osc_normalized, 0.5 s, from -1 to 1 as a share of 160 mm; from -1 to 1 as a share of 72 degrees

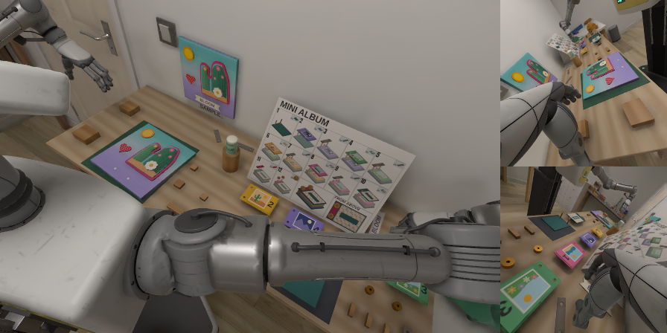R 354 -744 919, -1 1 -100, 12 99 1, 27, tips 15 21 122, 17 80 124, 7 47 80, -11 44 71. L 616 393 1006, 0 0 -100, 6 100 0, 104, tips 7 23 126, 25 -125 126, 6 -126 127, -11 -126 123. Base. Camera -44 -307 1562, 64 7 -76, 23 -97 10

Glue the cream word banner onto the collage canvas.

[0.473, -0.063, -0.150, 0.000, 0.002, -0.253, 0.49, 0.000, 0.000, 0.000, 0.000, 0.000, 0.000, 0.000, 0.000, 0.000, 0.000, 0.000, 0.000, 0.000, 0.000, 0.000, 0.000, 0.000, 0.000, -1.00, 0.000, 0.000, 0.000, 0.000, 0.000, 0.000, 0.000, 0.000, 0.000, 0.000, 0.000, 0.000, 0.000, 0.000, 0.000]
